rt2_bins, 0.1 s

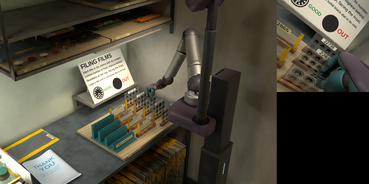R 540 -174 149, 15 0 -99, 99 -1 15, 0, tips 15 38 124, 24 53 125, 7 53 125, -9 41 66, -21 39 60. Camera -699 1371 1275, 58 -66 -48, -75 -66 0

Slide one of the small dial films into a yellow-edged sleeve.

0 128 128 134 128 128 128 255 128 131 126 127 128 126 127 127 127 128 128 128 128 128 127
